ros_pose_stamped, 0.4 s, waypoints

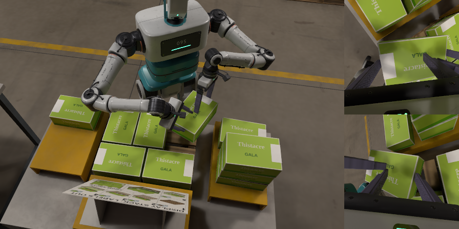R 438 -97 1024, -9 56 -82, 54 -67 -51, 81. L 369 27 1014, 18 -17 -97, 56 -79 24, 128. Base. Camera 1039 -432 2068, -52 23 -82, 39 92 1
right_pose: {position: {x: 0.4378, y: -0.0970, z: 1.0242}, orientation: {x: -0.913, y: -0.282, z: -0.042, w: 0.293}}
right_gripper: {position: 0.0810}
left_pose: {position: {x: 0.3695, y: 0.0266, z: 1.0138}, orientation: {x: 0.945, y: 0.303, z: 0.058, w: 0.111}}
left_gripper: {position: 0.1280}
base: {forward: 0.0000, left: 0.0000, turn_left: 0.000}

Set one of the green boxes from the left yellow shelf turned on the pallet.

right_pose: {position: {x: 0.4274, y: -0.0841, z: 1.0276}, orientation: {x: -0.903, y: -0.284, z: -0.033, w: 0.321}}
right_gripper: {position: 0.0768}
left_pose: {position: {x: 0.3766, y: 0.0165, z: 1.0199}, orientation: {x: 0.938, y: 0.310, z: 0.065, w: 0.139}}
left_gripper: {position: 0.1264}
base: {forward: -0.0031, left: 0.0000, turn_left: 0.011}
